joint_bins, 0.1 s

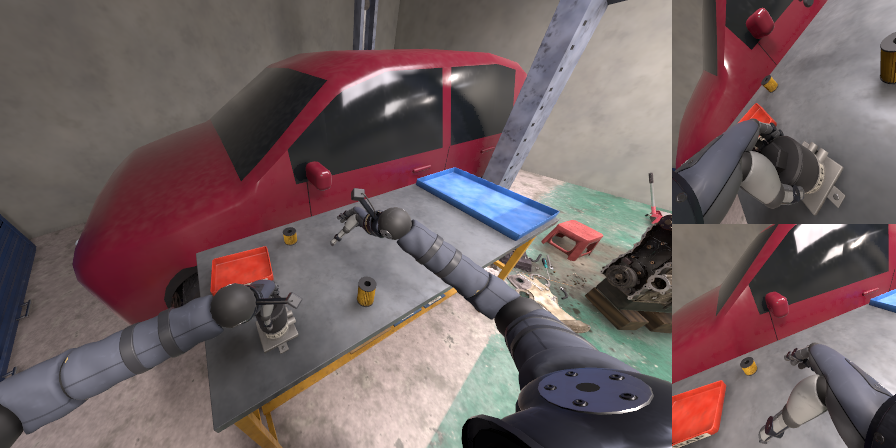R joints 31 45 -26 110 34 -61 86, 622 -230 221, 39 60 -70, 84 -54 0, 96, tips 15 -12 123, 21 106 124, 4 106 125, -13 107 122, -28 104 102. L joints 63 27 -84 111 32 -77 68, 499 9 105, 0 0 -100, -96 29 0, 70, tips 16 -6 125, 22 -90 125, 4 -91 125, -13 -85 122, -28 -86 109. Torso joints 781. Base. Camera 130 -33 655, 73 -29 -62, -36 -93 0

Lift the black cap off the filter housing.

128 128 128 128 128 128 128 255 128 128 128 128 128 128 128 128 128 128 128 128 128 128 128 127 122 129 125 124 112 147 150 128 144 131 129 119 129 128 122 129 128 126 128 128 128 128 128 128 128 128
